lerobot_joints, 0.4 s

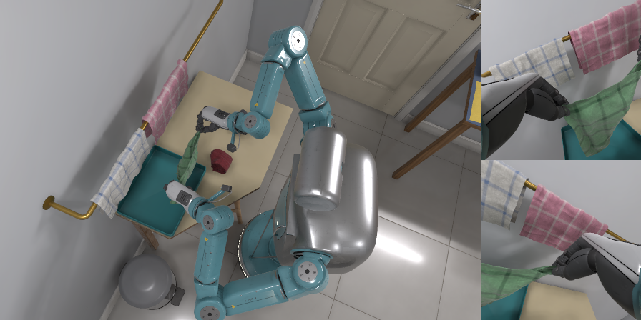R joints 151 37 -112 134 72 -91 129, 474 -166 1148, 42 6 -91, 78 -53 33, 0, tips 14 41 125, 21 51 126, 3 47 126. L joints 75 26 -41 126 42 -91 64, 512 38 1127, 27 -43 -86, -92 15 -36, 0, tips 15 -40 125, 22 -50 126, 4 -48 126. Torso joints 258. Base. Camera 362 396 2213, -3 -41 -91, -98 -14 10
{"right_j1.pos": 151.5, "right_j2.pos": 37.1, "right_j3.pos": -112.3, "right_j4.pos": 134.2, "right_j5.pos": 71.5, "right_j6.pos": -90.6, "right_j7.pos": 128.6, "right_grip.pos": 0, "right_thumb_x.pos": 14.0, "right_thumb_y.pos": 41.3, "right_thumb_z.pos": 124.8, "right_index_x.pos": 20.6, "right_index_y.pos": 51.0, "right_index_z.pos": 125.8, "right_middle_x.pos": 3.5, "right_middle_y.pos": 46.8, "right_middle_z.pos": 125.6, "left_j1.pos": 75.4, "left_j2.pos": 25.6, "left_j3.pos": -40.6, "left_j4.pos": 125.8, "left_j5.pos": 41.6, "left_j6.pos": -91.0, "left_j7.pos": 63.9, "left_grip.pos": 0, "left_thumb_x.pos": 14.7, "left_thumb_y.pos": -39.5, "left_thumb_z.pos": 125.1, "left_index_x.pos": 22.2, "left_index_y.pos": -50.4, "left_index_z.pos": 125.7, "left_middle_x.pos": 4.4, "left_middle_y.pos": -47.8, "left_middle_z.pos": 125.6, "t1.pos": 257.5, "forward.pos": 0.0, "left.pos": 0.0, "turn_left.pos": 0.0}

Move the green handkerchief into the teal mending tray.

{"right_j1.pos": 151.6, "right_j2.pos": 38.5, "right_j3.pos": -112.1, "right_j4.pos": 135.9, "right_j5.pos": 71.2, "right_j6.pos": -89.9, "right_j7.pos": 127.2, "right_grip.pos": 1, "right_thumb_x.pos": 15.8, "right_thumb_y.pos": 54.2, "right_thumb_z.pos": 120.0, "right_index_x.pos": 19.8, "right_index_y.pos": 40.8, "right_index_z.pos": 121.8, "right_middle_x.pos": 4.2, "right_middle_y.pos": 42.5, "right_middle_z.pos": 123.4, "left_j1.pos": 79.1, "left_j2.pos": 24.2, "left_j3.pos": -41.0, "left_j4.pos": 121.9, "left_j5.pos": 44.0, "left_j6.pos": -91.7, "left_j7.pos": 60.4, "left_grip.pos": 0, "left_thumb_x.pos": 15.7, "left_thumb_y.pos": -53.8, "left_thumb_z.pos": 120.5, "left_index_x.pos": 20.4, "left_index_y.pos": -40.7, "left_index_z.pos": 121.8, "left_middle_x.pos": 4.7, "left_middle_y.pos": -42.8, "left_middle_z.pos": 123.0, "t1.pos": 257.6, "forward.pos": 0.0, "left.pos": -0.1, "turn_left.pos": 0.0}
